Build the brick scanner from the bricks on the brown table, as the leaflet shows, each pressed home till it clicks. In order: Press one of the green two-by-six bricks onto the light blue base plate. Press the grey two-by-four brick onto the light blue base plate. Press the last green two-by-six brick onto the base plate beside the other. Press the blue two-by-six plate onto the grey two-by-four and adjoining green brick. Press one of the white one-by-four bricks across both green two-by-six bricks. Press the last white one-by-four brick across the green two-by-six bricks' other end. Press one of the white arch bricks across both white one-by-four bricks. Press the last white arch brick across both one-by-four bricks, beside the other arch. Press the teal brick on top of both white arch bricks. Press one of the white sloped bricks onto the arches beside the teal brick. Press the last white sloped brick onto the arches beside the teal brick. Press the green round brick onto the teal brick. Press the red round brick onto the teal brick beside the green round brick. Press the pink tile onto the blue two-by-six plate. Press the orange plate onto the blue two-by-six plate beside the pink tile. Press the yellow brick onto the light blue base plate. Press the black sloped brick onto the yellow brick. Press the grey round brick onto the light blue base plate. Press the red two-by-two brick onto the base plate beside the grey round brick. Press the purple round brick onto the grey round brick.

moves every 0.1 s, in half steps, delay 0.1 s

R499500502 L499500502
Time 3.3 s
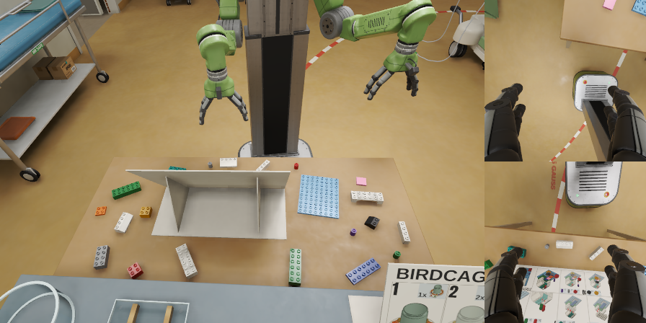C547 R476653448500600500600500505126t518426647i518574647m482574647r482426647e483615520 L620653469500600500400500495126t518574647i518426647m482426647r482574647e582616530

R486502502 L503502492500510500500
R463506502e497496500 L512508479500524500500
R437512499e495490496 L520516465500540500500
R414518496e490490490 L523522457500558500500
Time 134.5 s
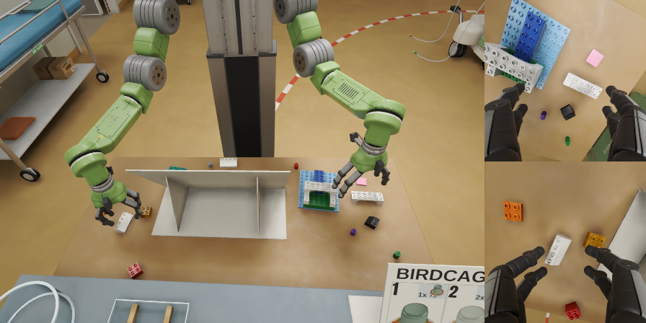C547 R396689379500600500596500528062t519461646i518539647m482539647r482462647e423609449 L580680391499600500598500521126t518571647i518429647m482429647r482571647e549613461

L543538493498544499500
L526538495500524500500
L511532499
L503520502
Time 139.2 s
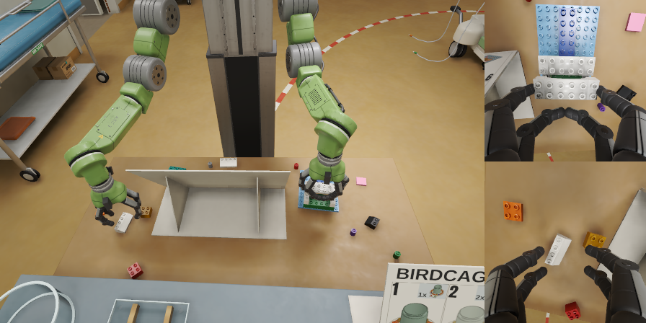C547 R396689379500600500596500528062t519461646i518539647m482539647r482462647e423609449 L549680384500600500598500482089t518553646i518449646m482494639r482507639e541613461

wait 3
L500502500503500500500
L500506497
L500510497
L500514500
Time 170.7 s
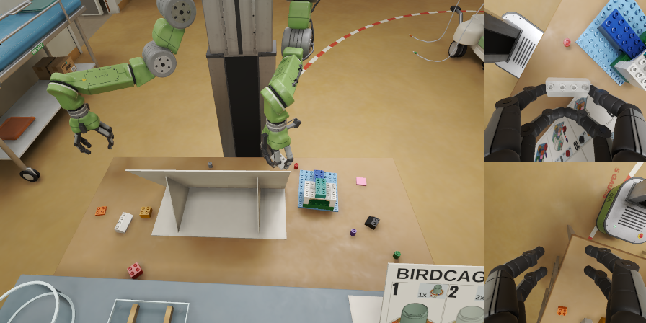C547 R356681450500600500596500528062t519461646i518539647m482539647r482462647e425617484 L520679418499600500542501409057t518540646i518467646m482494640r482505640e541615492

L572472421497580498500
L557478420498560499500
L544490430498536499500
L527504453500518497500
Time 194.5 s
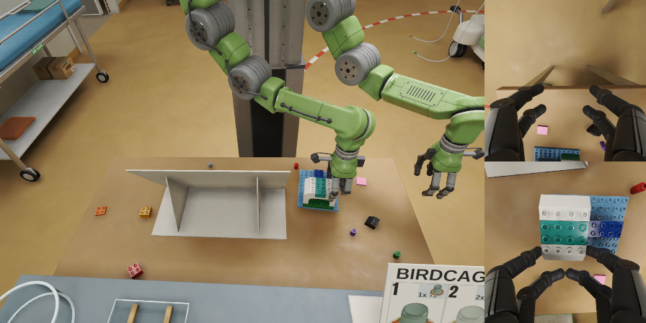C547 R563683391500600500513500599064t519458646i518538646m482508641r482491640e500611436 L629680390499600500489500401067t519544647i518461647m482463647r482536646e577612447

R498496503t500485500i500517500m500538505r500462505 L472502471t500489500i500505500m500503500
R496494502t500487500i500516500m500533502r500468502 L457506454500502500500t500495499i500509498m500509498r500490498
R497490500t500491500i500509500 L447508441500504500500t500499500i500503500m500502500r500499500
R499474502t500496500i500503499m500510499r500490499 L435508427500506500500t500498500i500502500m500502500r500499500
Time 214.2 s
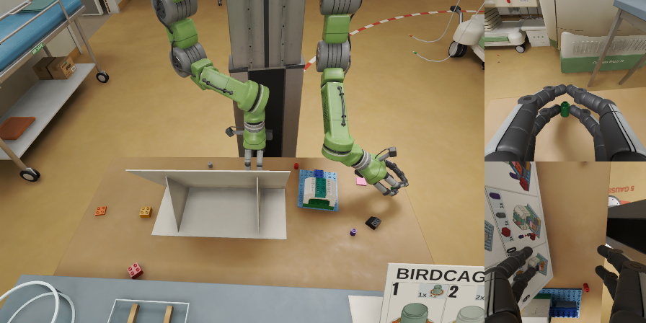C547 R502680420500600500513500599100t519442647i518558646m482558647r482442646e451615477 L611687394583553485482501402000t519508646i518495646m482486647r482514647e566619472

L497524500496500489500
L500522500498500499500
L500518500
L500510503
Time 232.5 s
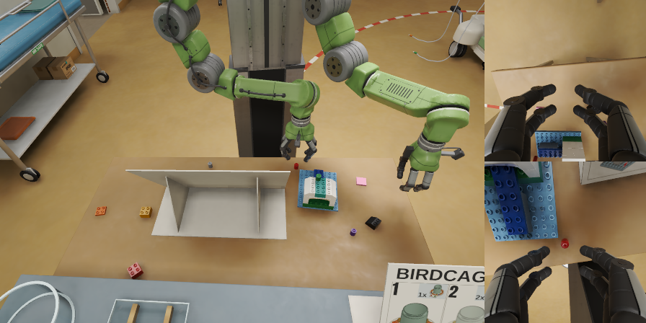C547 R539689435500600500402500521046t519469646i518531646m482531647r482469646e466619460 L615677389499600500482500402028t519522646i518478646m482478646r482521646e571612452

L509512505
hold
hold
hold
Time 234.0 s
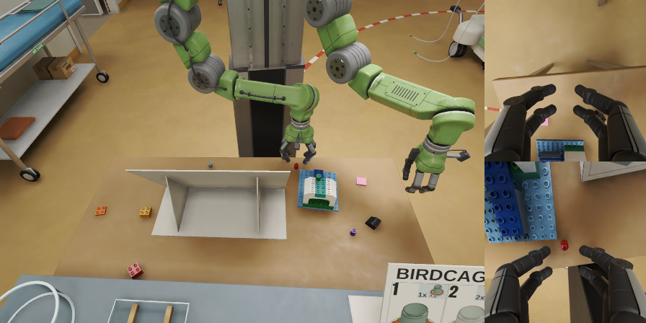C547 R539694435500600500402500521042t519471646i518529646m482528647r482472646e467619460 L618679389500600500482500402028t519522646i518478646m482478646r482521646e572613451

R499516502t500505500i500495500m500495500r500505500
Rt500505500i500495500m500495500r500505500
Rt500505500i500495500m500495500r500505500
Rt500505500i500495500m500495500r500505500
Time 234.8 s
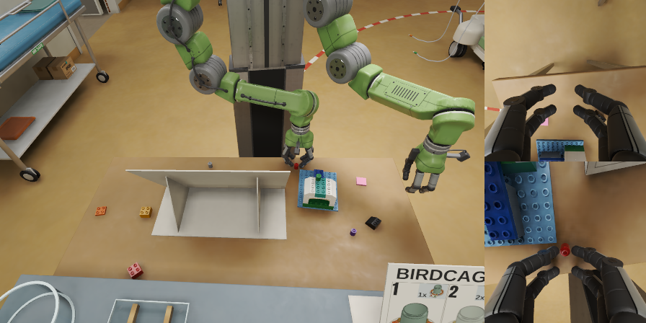C547 R539698435500600500402500521017t519484646i518517646m482517647r482483646e468620459 L618679389500600500482500402028t519522646i518478646m482478646r482521646e572613451

Rt499500500i500499500m500495500r500505500
Rt500499500i500501500m500495500r500505500
Rm500495500r500505500
Rm500495500r500505500
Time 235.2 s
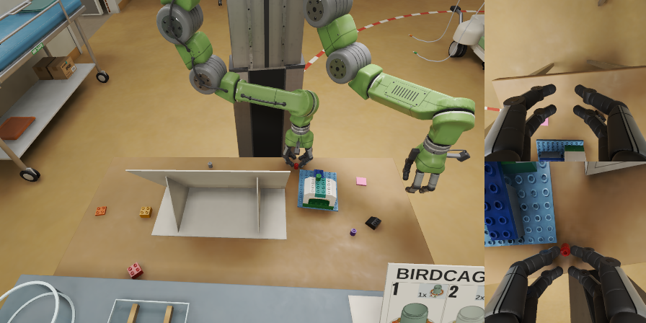C547 R539698435500600500402500521015t518485647i518516647m482511647r482489647e468620459 L618679389500600500482500402028t519522646i518478646m482478646r482521646e572613451

Rm500495500r500505500
Rt500504499i500494498m500496498r500504498
Rt500510496i500486495m500488494r500511494
Rt500501499i500498499m500497499r500502499
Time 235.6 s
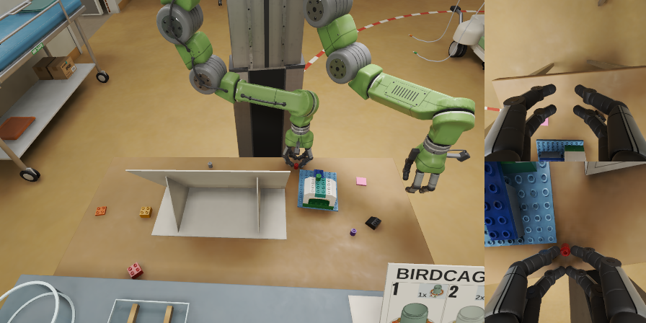C547 R539698435500600500402500521014t519486647i518515647m482507647r482493647e468620459 L618679389500600500482500402028t519522646i518478646m482478646r482521646e572613451

Rt500505498i500492497m500491496r500509497
Rt500511496i500485494m500483492r500516493
Rt500514494i500481491m500479489r500521489
hold
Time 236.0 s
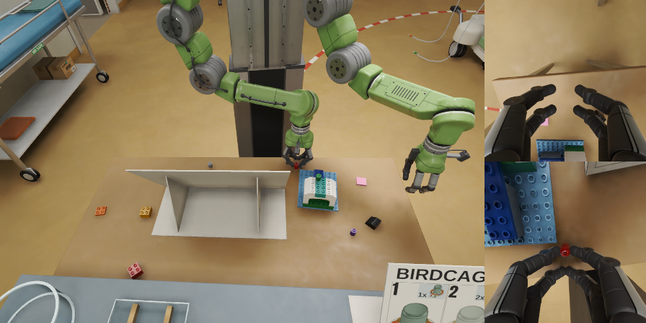C547 R539698435500600500402500521011t519487646i518514646m482506646r482494646e468620459 L618679389500600500482500402028t519522646i518478646m482478646r482521646e572613451

Ri500481492
hold
R499496502
R500480497
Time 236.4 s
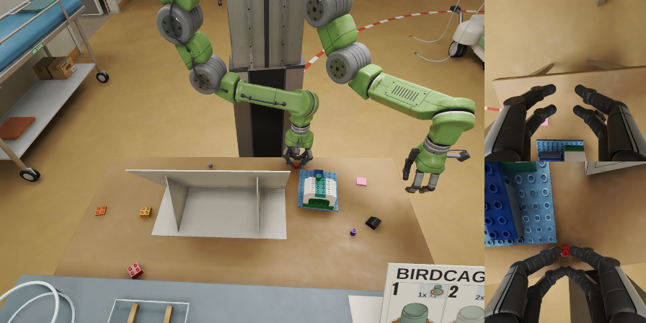C547 R539698435500600500402500521010t519487646i518514646m482505646r482495646e468620459 L618679389500600500482500402028t519522646i518478646m482478646r482521646e572613451

R503462492500504500500
R511448476500522500500
R522442459500542500500
R529440444500564500500
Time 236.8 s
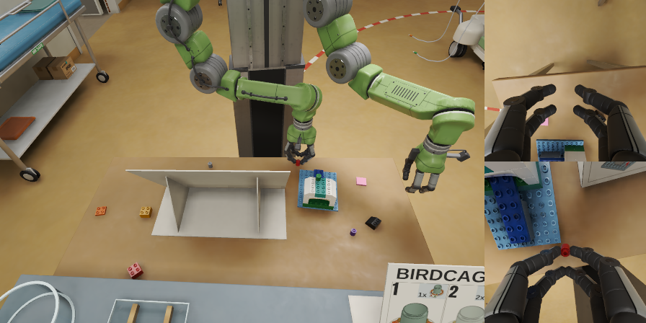C547 R541689431500600500405500531010t519487646i518514646m482505646r482495646e468619459 L618679389500600500482500402028t519522646i518478646m482478646r482521646e572613451

R533442435500578500500
R537444430499586502500
R538446428499588502500
R537448430500586500500
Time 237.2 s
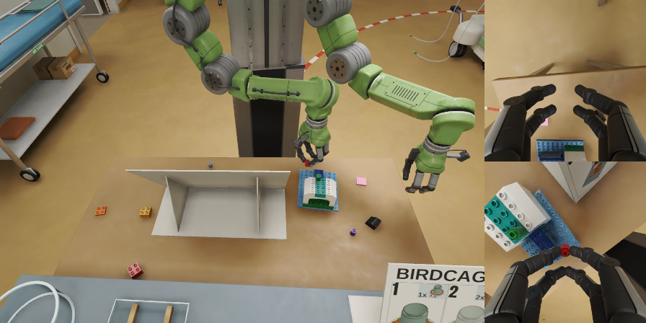C547 R548677417500600500437500577010t519487646i518514646m482505646r482495646e478617454 L619679389500600500482500402028t519522646i518478646m482478646r482521646e572613451

R534450430500582500500
R533458435500568500500
R528470441499548502500
R520494462499526502500
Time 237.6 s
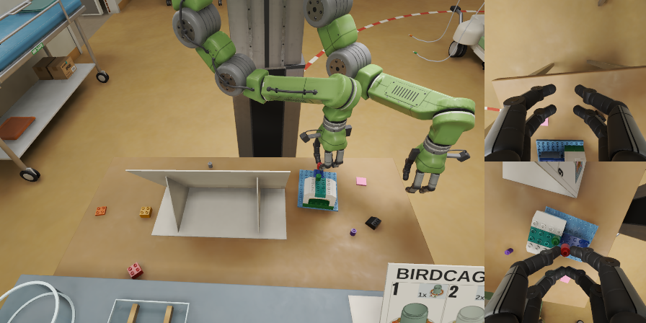C547 R556668403500600501485499599010t519487646i518514646m482505646r482495646e490613445 L619679389500600500482500402028t519522646i518478646m482478646r482521646e572613451

R510512480
R502514494
R498504499
hold
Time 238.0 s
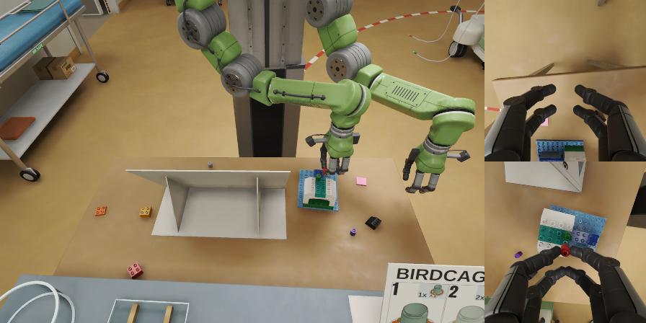C547 R558670398499600500493500600010t519487646i518514646m482505646r482495646e494612441 L619680389500600500482500402028t519522646i518478646m482478646r482521646e572613451

R498500503
hold
hold
hold
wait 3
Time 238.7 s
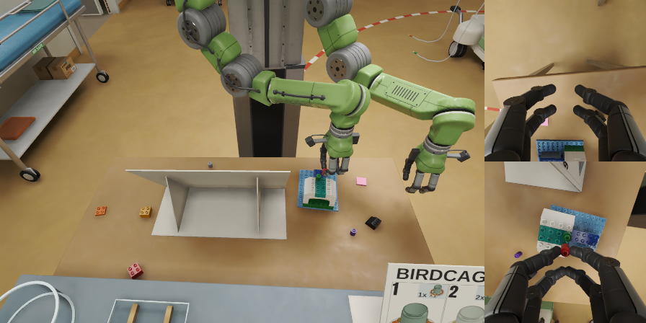C547 R558670399499600500492500600010t519487646i518514646m482505646r482495646e494612441 L619679389500600500482500402028t519522646i518478646m482478646r482521646e572613451

R496498502
hold
hold
R498498503
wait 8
R500502500
R503506500
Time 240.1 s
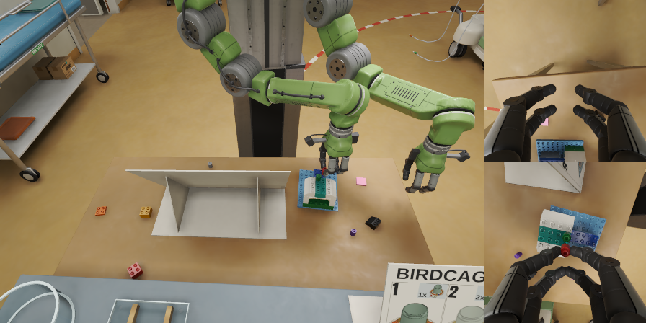C547 R558670399499600500492500600010t519487646i518514646m482505646r482495646e494612441 L619679389500600500482500402028t519522646i518478646m482478646r482521646e572613451

R502510501
R499514502
R499516502
R499516502
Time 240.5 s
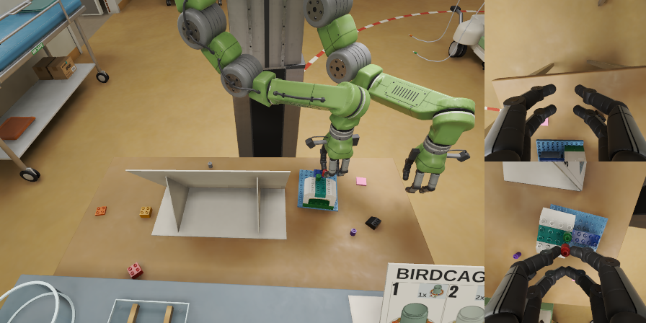C547 R558672399499600500492500600010t519487646i518514646m482505646r482495646e494612441 L619679389500600500482500402028t519522646i518478646m482478646r482521646e572613451

R496512502498500499500
R496508502
R496506502
R498506503
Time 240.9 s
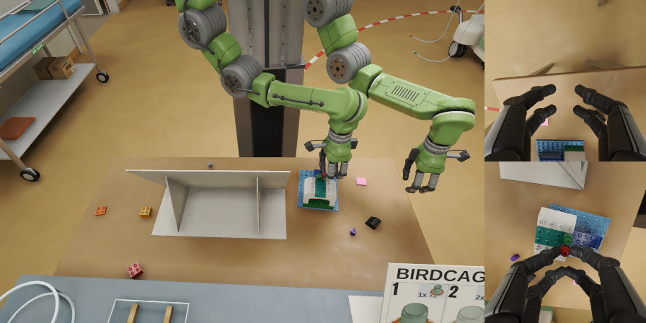C547 R558675399500600500492500600010t519487646i518514646m482505646r482495646e494613441 L619679389500600500482500402028t519522646i518478646m482478646r482521646e572613451

R498504503
R499502502
R497502500
R494502501
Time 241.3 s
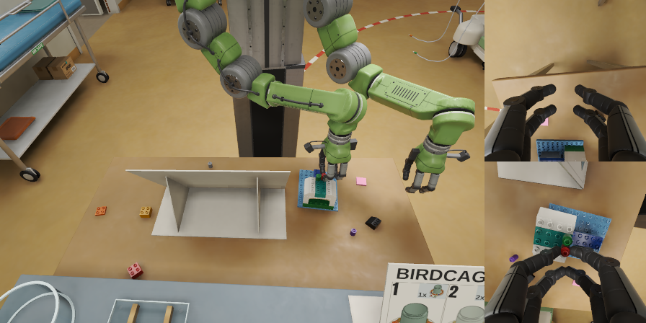C547 R558676399500600500492500600010t519488646i518514646m482505646r482495646e494613442 L619679389500600500482500402028t519522646i518478646m482478646r482521646e572613451

R495500503
hold
R499502504
R502502501
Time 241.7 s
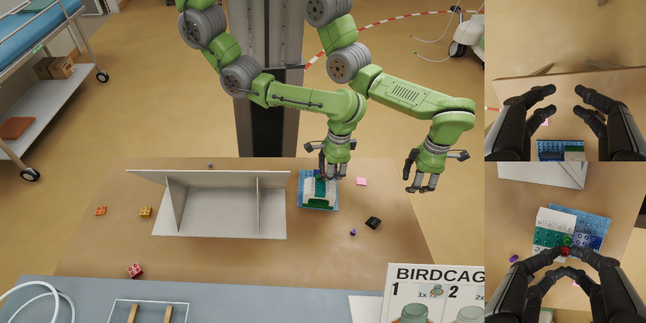C547 R558676399500600499492500600010t519488646i518514646m482505646r482495646e494613442 L619679389500600500482500402028t519522646i518478646m482478646r482521646e572613451

hold
R498500499
hold
R497500498
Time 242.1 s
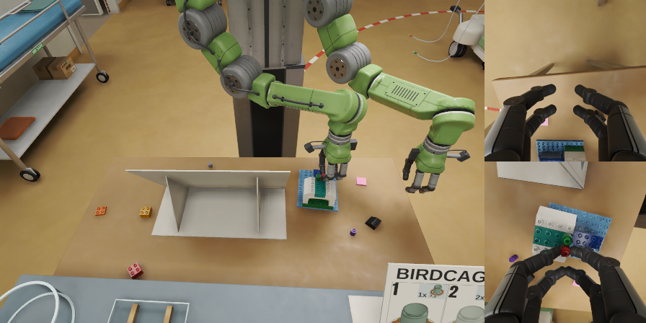C547 R558676399500600500492500600010t519488646i518514646m482505646r482495646e494613442 L618679389500600500482500402028t519522646i518478646m482478646r482521646e572613451

R496500499
R495498503
R496500505
R500500503
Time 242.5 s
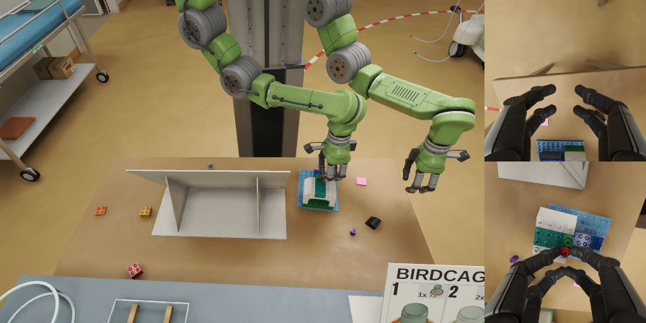C547 R558676398500600500492500600010t519488646i518514646m482505646r482495646e494613442 L619680389500600500482500402028t519522646i518478646m482478646r482521646e572613451

R500502503
R500504503
hold
hold
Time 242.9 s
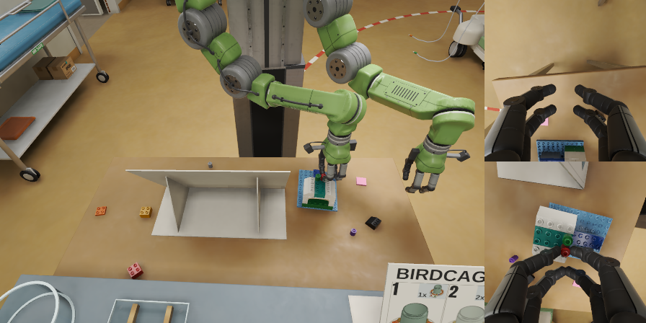C547 R558677399500600499492501600010t519488646i518514646m482505646r482495646e494613442 L618679389500600500482500402028t519522646i518478646m482478646r482521646e572613451

hold
R499502502
R499504502
R499506502
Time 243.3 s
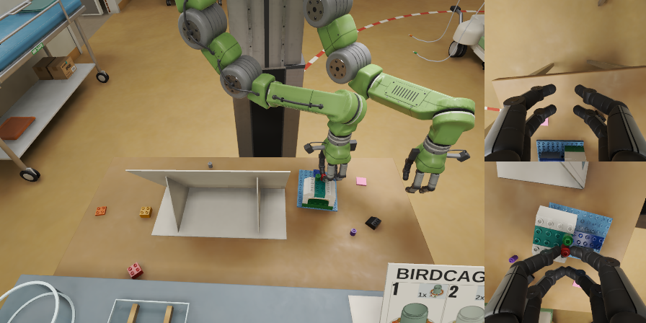C547 R558677399500600499492501600010t519488646i518514646m482505646r482495646e494613442 L618679389500600500482500402028t519522646i518478646m482478646r482521646e572613451

R498506503
hold
hold
R499502502
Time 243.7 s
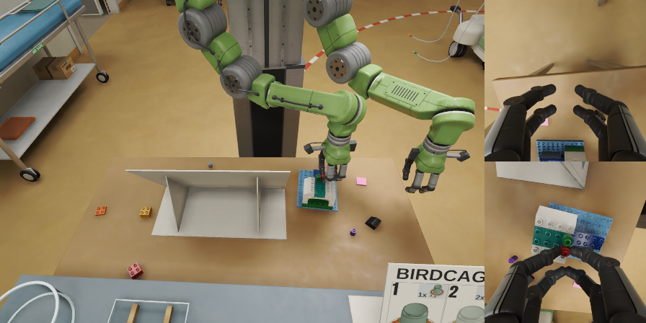C547 R558677399500600499492501600010t519488646i518514646m482505646r482495646e494613442 L618679389500600500482500402028t519522646i518478646m482478646r482521646e572613451

R499500502
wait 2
R498494503
R498486503
R499476502
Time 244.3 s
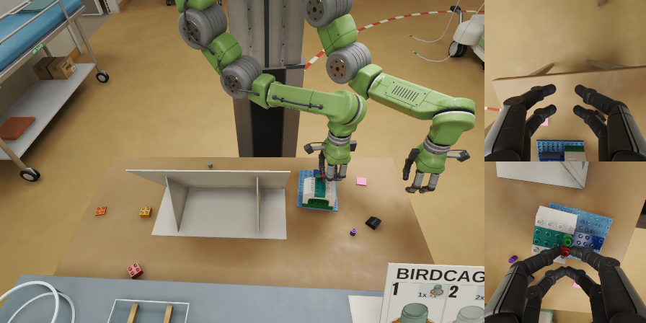C547 R558677399499600500492500600010t519488646i518514646m482505646r482495646e494613442 L619680389500600500482500402028t519522646i518478646m482478646r482521646e572613451

R497468500
R496468502
R496472502501500498500
R497482500
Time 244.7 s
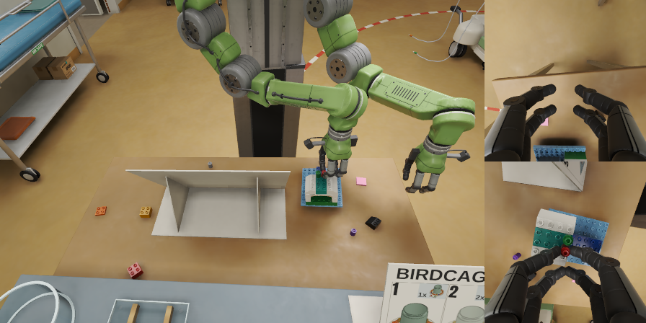C547 R558672399500600499492501600010t519488646i518514646m482505646r482495646e493613442 L619679389500600500482500402028t519522646i518478646m482478646r482521646e572613451

hold
R499498502
hold
hold
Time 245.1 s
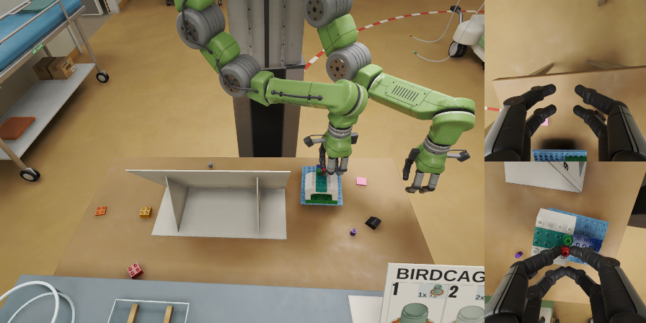C547 R558670398501600500492500600010t519488646i518514646m482505646r482495646e493612442 L619679389500600500482500402028t519522646i518478646m482478646r482521646e572613451

hold
hold
hold
hold
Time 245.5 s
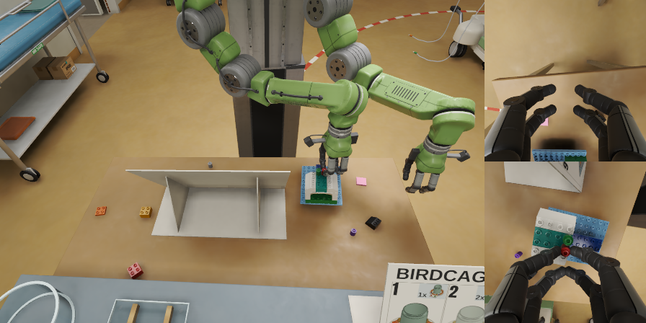C547 R558670399501600500492500600010t519488646i518514646m482505646r482495646e493612442 L619679389500600500482500402028t519522646i518478646m482478646r482521646e572613451

hold
hold
hold
hold
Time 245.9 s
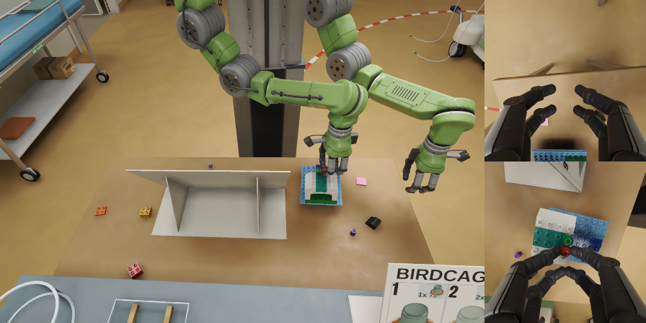C547 R558670399501600500492500600010t519488646i518514646m482505646r482495646e493612442 L619679389500600500482500402028t519522646i518478646m482478646r482521646e572613451

hold
hold
hold
R499500502
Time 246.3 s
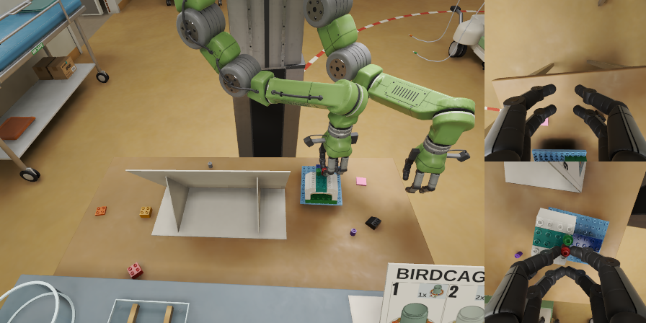C547 R558670399501600500492500600010t519488646i518514646m482505646r482495646e493612442 L619679389500600500482500402028t519522646i518478646m482478646r482521646e572613451

R499502502
R499506502
R499508502
R498508503
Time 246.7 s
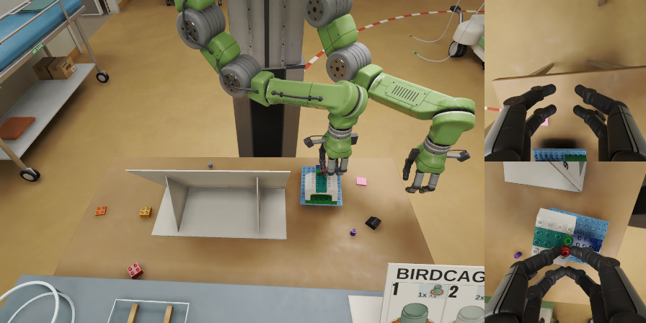C547 R558671399501600500492500600010t519488646i518514646m482505646r482495646e493612442 L619679389500600500482500402028t519522646i518478646m482478646r482521646e572613451

R498508503
R499510502
R499510502
R499506502
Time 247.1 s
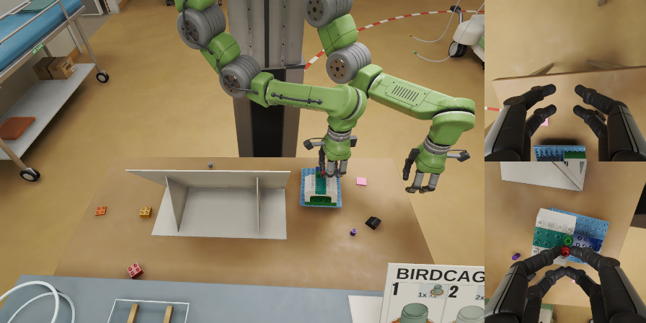C547 R558673399501600500492500600010t519488646i518514646m482505646r482495646e493613442 L619679389500600500482500402028t519522646i518478646m482478646r482521646e572613451

R499504502
R502504501
R504506501
R506504499
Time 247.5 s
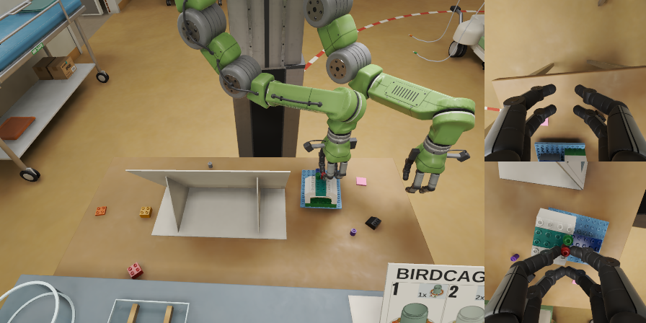C547 R558675399501600500492500600010t519488646i518514646m482505646r482495646e493613442 L619679389500600500482500402028t519522646i518478646m482478646r482521646e572613451

R506504499
R508504499
R507504501
R502504501t499512495i501480491
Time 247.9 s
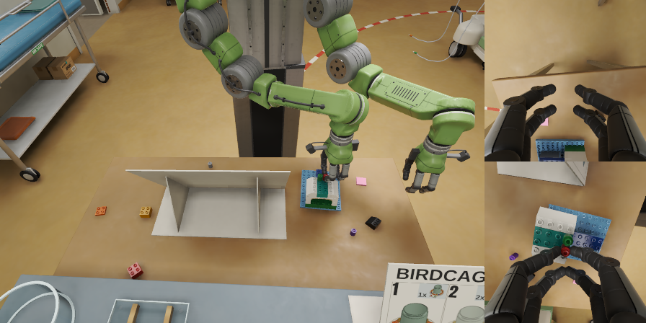C547 R560676398500600500492500600010t519488646i518514646m482505646r482495646e495613441 L619679389500600500482500402028t519522646i518478646m482478646r482521646e572613451

R499504502
hold
hold
R498502499t500514494i501478489m500477487r500523487
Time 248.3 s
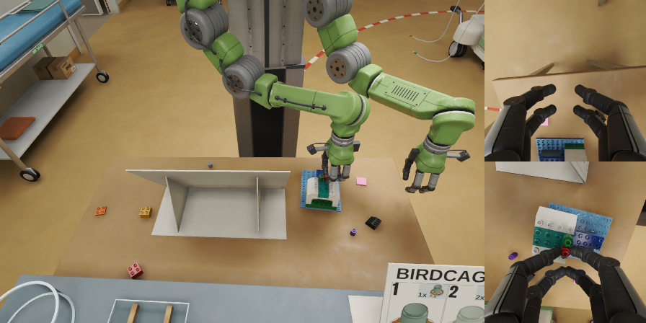C547 R560677398501600500492500600010t518488646i518514646m482505646r482495646e496612440 L618679389500600500482500402028t519522646i518478646m482478646r482521646e572613451

Rt500516493i501475488m500475486r500525486
Rm500475485r500525485
R499502502
R499502504
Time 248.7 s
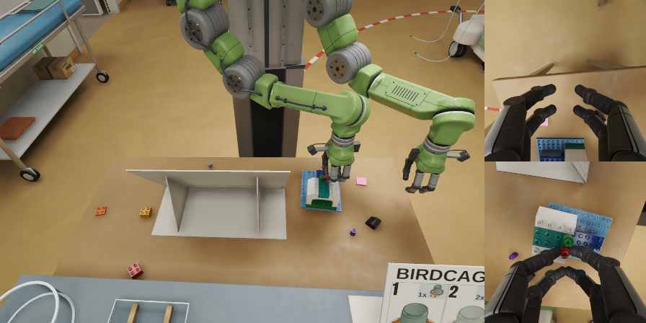C547 R561677398500600500492500600010t518488646i518513646m482505646r482495646e496612440 L619679389500600500482500402028t519522646i518478646m482478646r482521646e572613451

hold
R496502505
R495504506
R493504505
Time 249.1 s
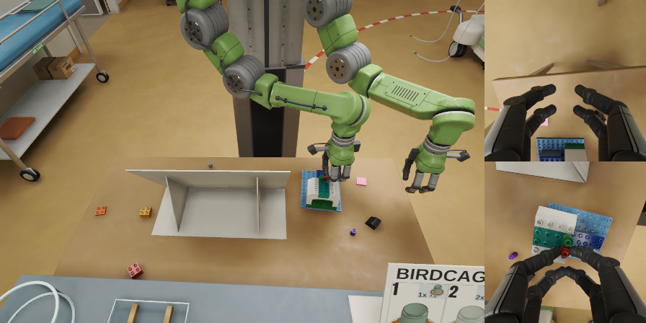C547 R561677398500600500492500600010t518488646i518513646m482505646r482495646e496612440 L618679389500600500482500402028t519522646i518478646m482478646r482521646e572613451

R493504502
R494504501
R496504499
R497506498
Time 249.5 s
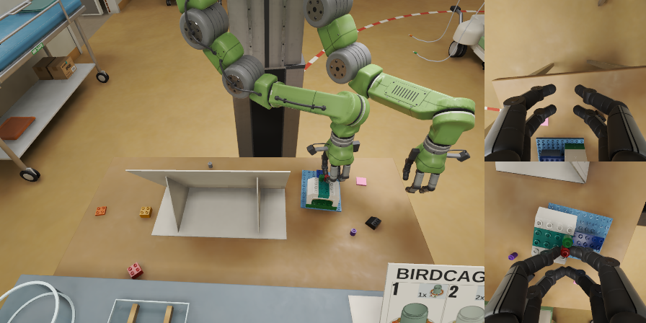C547 R560677398501600500492500600010t518488646i518513646m482505646r482495646e495613441 L619679389500600500482500402028t519522646i518478646m482478646r482521646e572613451

hold
R500506500
hold
R498508503
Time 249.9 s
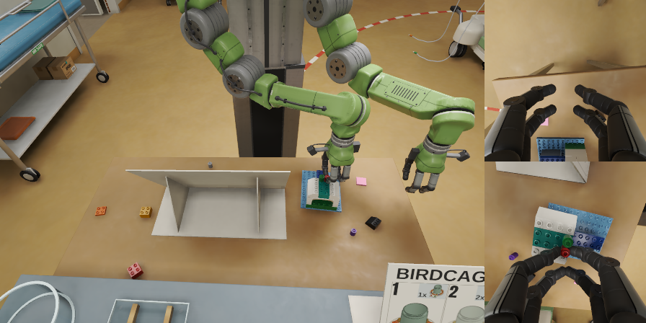C547 R561677398500600500492500600010t518488646i518513646m482505646r482495646e496612440 L618679389500600500482500402028t519522646i518478646m482478646r482521646e572613451

R493510505
hold
hold
R495504503
R495498503
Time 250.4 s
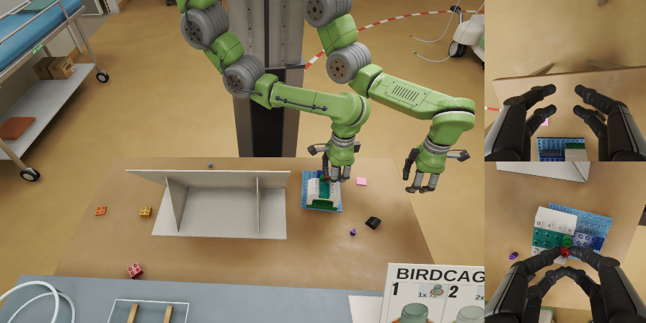C547 R561677398500600500492500600010t518488646i518513646m482505646r482495646e496612440 L619679389500600500482500402028t519522646i518478646m482478646r482521646e572613451

hold
hold
R496498505500500500500
hold
Rt501517492i499476488
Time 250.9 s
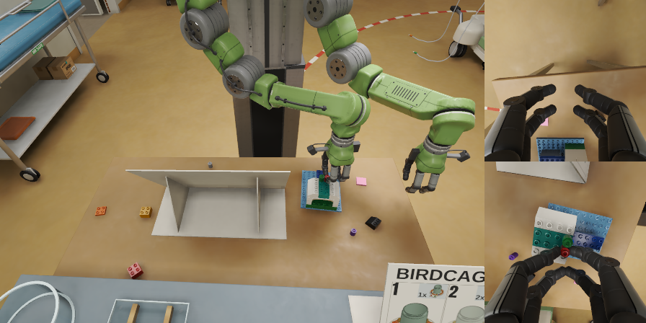C547 R560677398500600500492500600010t518488646i518513646m482505646r482495646e496613440 L619679389500600500482500402028t519522646i518478646m482478646r482521646e572613451

Ri499476488
R500500500t500513495i499481492m500480490r500519490
Rt500504498i500493498m500493497r500507497
R499498502t499499500i500501500m500501500r500499500
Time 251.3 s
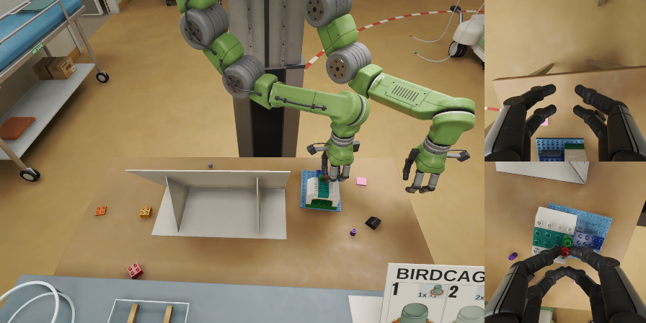C547 R560677398500600500492500600010t519488646i518513646m482505646r482495646e496612440 L619679389500600500482500402028t519522646i518478646m482478646r482521646e572613451

Rt500499500r500499500
Rt500499500i500501500m500501500r500499500
Rt500498500i500502500m500502500r500498500
Rt500494500i500506500m500507500r500493500
Rt500491500i500510500m500514500r500486500
Rt500494500i500507500
